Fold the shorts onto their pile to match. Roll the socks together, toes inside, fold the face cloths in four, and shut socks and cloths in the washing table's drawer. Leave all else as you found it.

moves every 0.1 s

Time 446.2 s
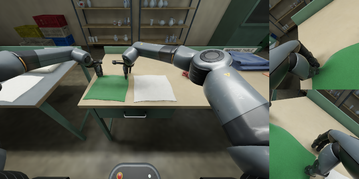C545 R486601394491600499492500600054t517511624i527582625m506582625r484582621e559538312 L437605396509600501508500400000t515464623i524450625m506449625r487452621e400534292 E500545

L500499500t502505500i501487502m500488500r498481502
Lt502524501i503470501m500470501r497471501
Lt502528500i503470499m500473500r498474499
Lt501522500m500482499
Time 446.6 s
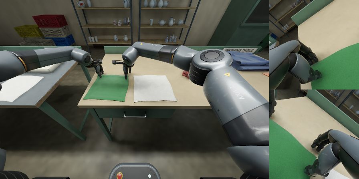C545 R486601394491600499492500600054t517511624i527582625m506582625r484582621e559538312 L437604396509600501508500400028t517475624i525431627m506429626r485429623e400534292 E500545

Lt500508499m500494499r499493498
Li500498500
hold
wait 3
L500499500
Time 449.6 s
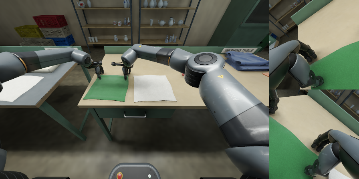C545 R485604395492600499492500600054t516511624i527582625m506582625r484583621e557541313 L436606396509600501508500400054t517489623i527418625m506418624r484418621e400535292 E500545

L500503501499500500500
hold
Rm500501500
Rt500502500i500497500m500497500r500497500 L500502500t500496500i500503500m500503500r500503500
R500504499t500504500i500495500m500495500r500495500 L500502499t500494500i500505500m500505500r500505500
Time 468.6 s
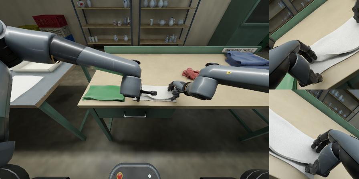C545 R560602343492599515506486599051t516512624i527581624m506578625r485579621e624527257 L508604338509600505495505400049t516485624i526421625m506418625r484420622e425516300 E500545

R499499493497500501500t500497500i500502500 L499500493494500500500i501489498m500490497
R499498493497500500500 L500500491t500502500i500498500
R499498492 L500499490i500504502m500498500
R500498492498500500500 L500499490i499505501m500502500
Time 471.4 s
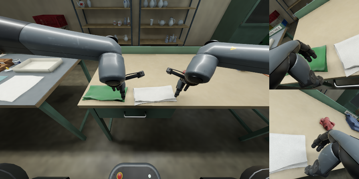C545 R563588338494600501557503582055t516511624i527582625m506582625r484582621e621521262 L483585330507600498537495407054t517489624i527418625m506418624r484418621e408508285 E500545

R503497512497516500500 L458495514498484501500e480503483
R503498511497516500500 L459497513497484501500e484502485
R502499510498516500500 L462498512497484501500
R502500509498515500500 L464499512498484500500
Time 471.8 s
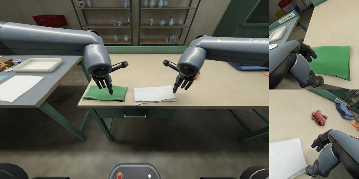C545 R564588343493600498575507565055t516511624i527582625m506582625r484582621e616520271 L466584336508600496559492419054t517489624i527418625m506418624r484418621e400510279 E500545

R502500508499514501500 L466500511499483500500
R502500507499514500500 L467500510499483500500
R502500506499513500500 L468500510498484500500
R501501506499512500500 L469501510498484499500
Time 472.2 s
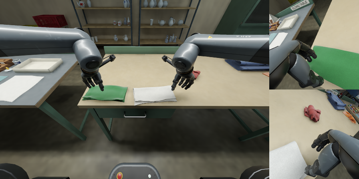C545 R565588346491600498587509548055t516511624i527582625m506582625r484582621e613519277 L451584340510599495577490437054t517489624i527418625m506418624r484418621e396513275 E500545

R501501506499512500500 L470502510498484499500
R501501506499512500500 L471502510499485500500
R501501505499512500500 L473502509499486500500e499500498
R501501505499511500500 L475503508499486500500
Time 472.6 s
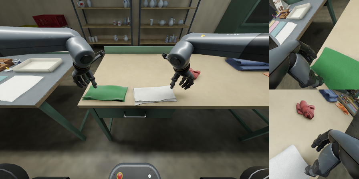C545 R565588348491600498594510531055t516511624i527582625m506582625r484582621e609520282 L439585344512599496589488456054t517489624i527418625m506418624r484418621e394514274 E500545

R501501504499511500500 L476502508499486500500
R501502504500510500500 L477503508499487499500
R500502503500509500500 L479504507499489499500
R500501502 L487503504499493500500
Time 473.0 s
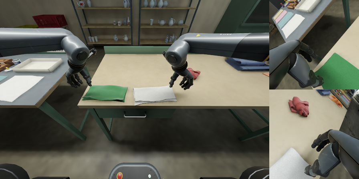C545 R566589350490600498598510517055t516511624i527582625m506582625r484582621e607520285 L430587348514599496595486474054t517489624i527418625m506418624r484418621e393516274 E500545

R500500501500502500500
hold
hold
R495506500501503499500 L493499500500498500500
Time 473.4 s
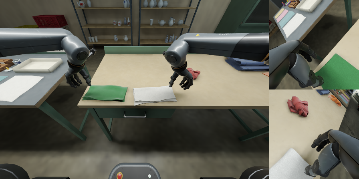C545 R565589350490600499598510516055t516511624i527582625m506582625r484582621e606520286 L429587348513599496596486474054t517489624i527418625m506418624r484418621e393516274 E500545

R490513500502506497500 L485500501500495500500
R489517500502507496500e485503516 L481501502500494500500
R490519500502508496500e485503515 L481500503500493500500
R494520500502507497500 L481500503500493500500
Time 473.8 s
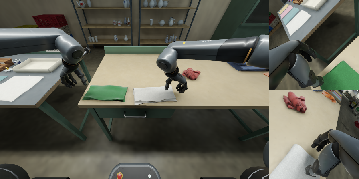C545 R561597350496600502600504505055t516511624i527582625m506582625r484582621e601522292 L421586349514599498598486484054t517489624i527418625m506418624r484418621e392517273 E500545

R498520500501505498500 L482500503500493500500
R500519499 L484500503500492500500
R500517499 L487499503500493500500
R500510500500500500500 L492499502
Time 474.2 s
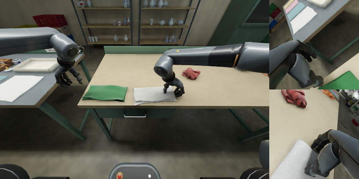C545 R561604350497600503600503501054t516511624i527582625m506582625r484582621e599525295 L415586350514599499599486494054t517489624i527418625m506418624r484418621e391518272 E500545

Rt500501500 L498500500
R500504500500500499500
Rt501500500
hold
Rt501500500
Rt501505500i500495500m500495500r500495500
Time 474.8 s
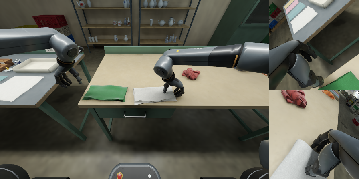C545 R561604351497600504600503501054t516511623i527582625m506582625r484582621e599525295 L414587350514599499599486494054t517489624i527418625m506418624r484418621e391518272 E500545

R499503500500500500500
R498503500i500495500m500495500r500495500
R498503500499500500500t500505500i500495500m500495500r500495500
Ri500495500m500495500r500495500
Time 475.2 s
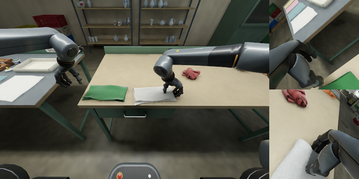C545 R560604351495600503600505501043t516516623i526575625m506575625r485575621e599525295 L414586350514599499599486494054t517489624i527418625m506418624r484418621e391518272 E500545

R498503500500500500500t500504500i500495500m500495500r500495500
R498503500500500500500t501504500i499495500m500495500r500495500
R498502500t501504500i499495500m500495500r500495500
R498502500499500500500t501504500i499494500m500495500r500495500
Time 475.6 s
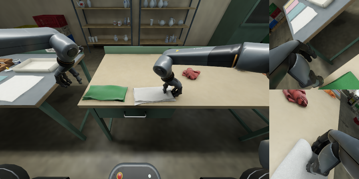C545 R559604351495600503600505501033t516519623i525569625m506569625r485569621e598525296 L414586350514599499599486494054t517489624i527418625m506418624r484418621e391518272 E500545

R498503500500500501500t500504501i499494500m500495500r500495500
R498502500500500501500t500504501i499494500m500495500r500495500
R498502500t500504500i499494500m500495500r500495500
R498503500500500500500t500506500i499494500m500495500r500495500
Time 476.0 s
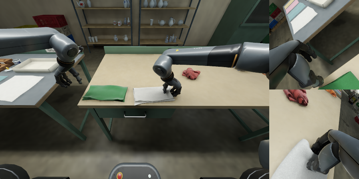C545 R558604350493600504600507501022t516524624i525561625m506563625r486563621e598525296 L414586350514599499599486494054t517489624i527418625m506418624r484418621e391518272 E500545

R498502500500500501500t500506500i499494500m500495500r500495500
R498502500i499494500m500495500r500495500
R498503500t501506500i499493500m500495500r500495500
R498502500499500501500t501507500i499493500m500494500r500495500
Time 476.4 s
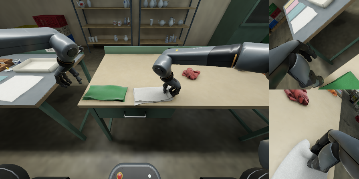C545 R557604351492600504600508501013t516528624i524556626m506558625r486558621e598525296 L414586350514599499599486494054t517489624i527418625m506418624r484418621e391518272 E500545

R497502500t501507500i499492499m500494500r500495500
Rt500503499i499492498m500494499r500495500
Ri500495499m500493499r500495500
Rm500492499r501494500
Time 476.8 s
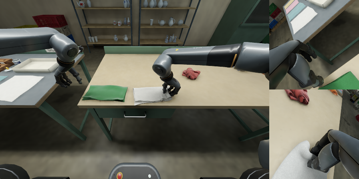C545 R556604351491600503600509501009t516527624i524552625m506553626r487552621e598526296 L414586350514599499599486494054t517489624i527418625m506418624r484418621e391518272 E500545

Rt502514497i499493498m500497498
Rt503528492i499486494m500494495
Rt505539484i498479490m500491493
Rt506541482i498478489m500489494
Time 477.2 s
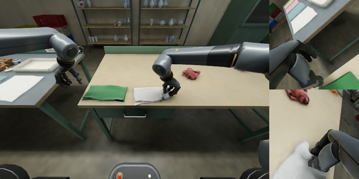C545 R556604351491600503600509501005t515530624i524549625m506553625r487549622e598526296 L414586350514599499599486494054t517489624i527418625m506418624r484418621e391518272 E500545

hold
hold
R498496499500500499500m500488494
R495489499500499498500t507539482
R492484499500499497500
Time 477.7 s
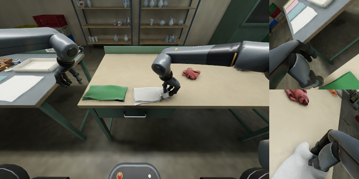C545 R555602350492600503600508501004t515531624i524550625m506553625r487549622e597525296 L414586350514599499599486494054t517489624i527418625m506418624r484418621e391518272 E500545

R490482499 L499500500500499500500
R488482499500499498500m500487493
R486483499500499498500
R484485499500499498500
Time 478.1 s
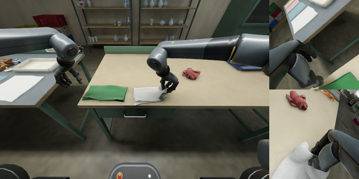C545 R550594350495600503600505502004t515531624i524550625m506553625r487549622e594522297 L414587350514599499599486495054t517489624i527418625m506418624r484418621e391518272 E500545

R483487498500499498500
R482489498500499497500e484492506
R481492498500499497500e481489506
R481494498500499497500e478487505
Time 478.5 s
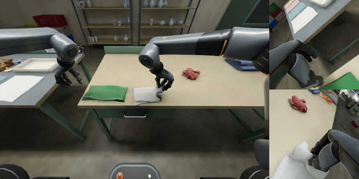C545 R542590349499600503600501504004t515531624i524550625m506553625r487549622e587519300 L414587350514599499599486495054t517489624i527418625m506418624r484418621e391518272 E500545

R481495498500498497500e477486503
R482497498501498497500e477488503
R484498498501499498500e481493503
R490499499500500499500
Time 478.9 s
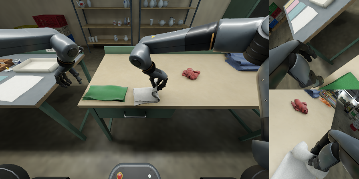C545 R534588348503600504600497506004t515532624i524550625m506553625r487549622e577514301 L414587350514599499599486495054t517489624i527418625m506418624r484418621e391518272 E500545

hold
L501499500
hold
hold
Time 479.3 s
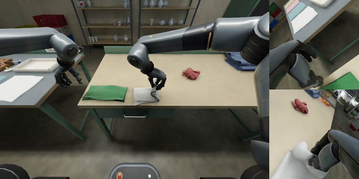C545 R533588348503600503600497506004t515532624i524550625m506553625r487549622e576514301 L414586350514599499599486495054t517489624i527418625m506418624r484418621e391518272 E500545

hold
hold
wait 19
R494502499500499499500
R488504499500499498500
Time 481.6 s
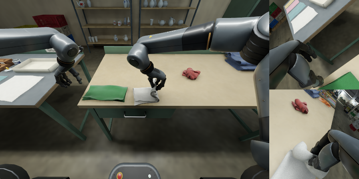C545 R532588348504600503600496506004t515531624i524550625m506553625r487549622e575514302 L414586350514599499599486495054t517489624i527418625m506418624r484418621e391518272 E500545

R484506499500499498500t506539482e481499505
R483507498500499498500e477495503
R484508497501500497500e478498503
R484509498501500497500i498477488e480504505
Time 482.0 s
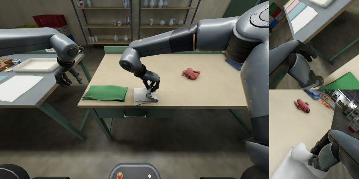C545 R526592347508600504599492507004t515532624i524550625m506553626r487549622e566513304 L414587350514599499599486495054t517489624i527418625m506418624r484418621e391518272 E500545

R484510499500499498500
R485511499500499498500
R486512498500499498500
R486512499501498498500
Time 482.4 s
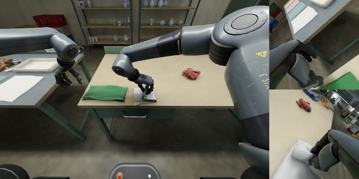C545 R519596347511599504599489508004t515532624i524551625m506554626r487549622e559517306 L414587350514599499599486495054t517489624i527418625m506418624r484418621e391518272 E500545

R488511499501498498500
R490510499500499498500
R494507500
hold
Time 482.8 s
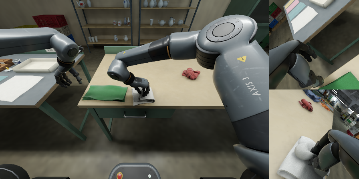C545 R515600347514599505599486510004t515532624i524551625m506554626r487549622e553520307 L414587350514599499599486495054t517489624i527418625m506418624r484418621e391518272 E500545

hold
hold
R498501499t506534485i498481491m500490494r500502500
R495500499t503514495i500503500m500505499r499511501
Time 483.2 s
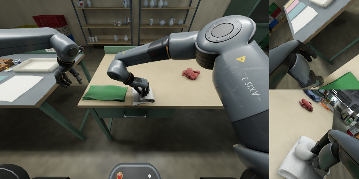C545 R514600346514599505599486510004t515532624i524551625m506554625r487550622e553520307 L414587350514599499599486495054t517489624i527418625m506418624r484418621e391518272 E500545

R493500499t502489500i502524502m500518500r497529501
R493500499500500501500t501479500i503528500m500522500r498527500
R494500500t501474501i502525498m500519499
R494500500500500501500t500484500m500514499r499509498
